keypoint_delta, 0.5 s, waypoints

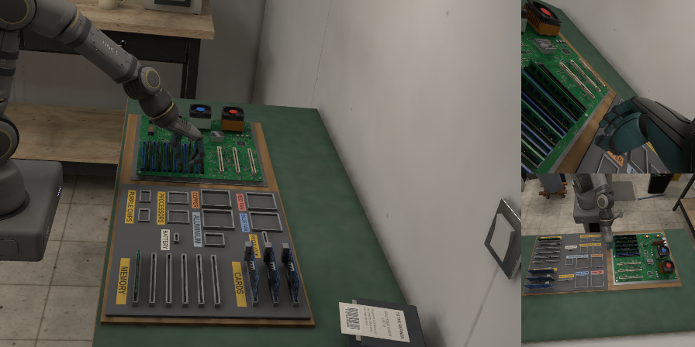R -77 718 1280, 1 100 0, 100 -1 10, 11, tips 13 28 104, 20 52 105, 5 51 105. Base. Camera 798, 7 49 87, 99 -13 0

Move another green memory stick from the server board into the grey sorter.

R506502603503501500494501500t500500500i500500500m500500500 B500500500
